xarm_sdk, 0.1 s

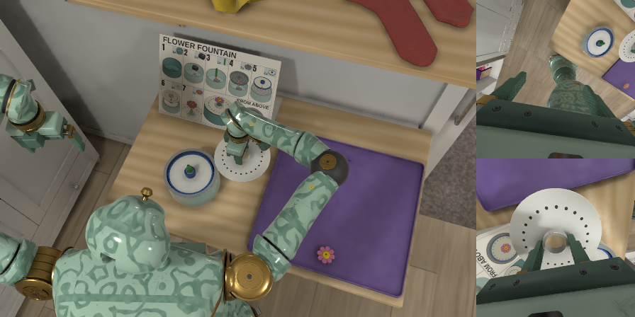R 475 -203 1042, 0 -1 -100, -95 31 0, 47. L 326 217 1367, 0 -1 -100, 2 -100 1, 110. Base. Camera -164 -280 2279, 45 6 -89, 3 -100 -6
right.set_servo_cartesian([475.0, -203.0, 1041.8, 180.0, -0.5, -107.9])
right.set_gripper_position(363)
left.set_servo_cartesian([326.4, 217.0, 1367.2, 179.2, -0.1, 0.9])
left.set_gripper_position(850)
base.move(0.0, 0.0, 0.0)

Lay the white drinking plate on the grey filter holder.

right.set_servo_cartesian([467.0, -151.0, 1058.3, 180.0, -0.3, -107.8])
right.set_gripper_position(287)
left.set_servo_cartesian([326.3, 217.3, 1367.3, 179.2, -0.2, 1.0])
